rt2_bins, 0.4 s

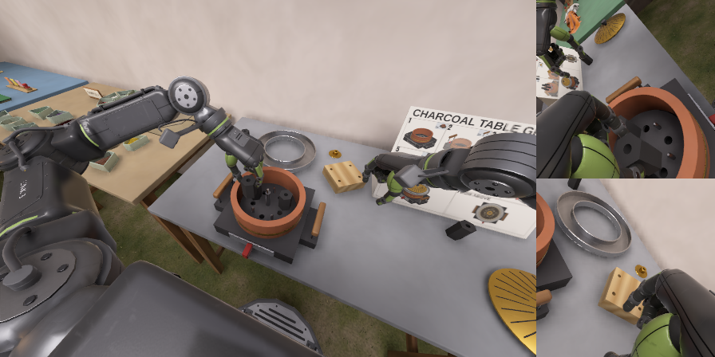R 447 -101 171, 5 5 -100, 84 53 7, 33, tips 15 14 124, 15 80 125, 6 44 74, -10 40 66, -21 40 59. L 351 191 173, 1 -4 -100, -5 100 -4, 18, tips 15 -24 124, 16 -68 126, 7 -44 63, -10 -42 57, -22 -42 52. Base. Head 23 48. Camera 94 31 515, 62 26 -74, 39 -92 0

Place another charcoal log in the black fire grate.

0 148 57 122 128 127 133 167 128 128 128 128 128 128 128 128 128 128 128 128 128 128 128 119 120 103 129 128 115 247 128 131 129 128 125 129 128 128 131 128 129 131 129 129 130 128 128 128 128 128
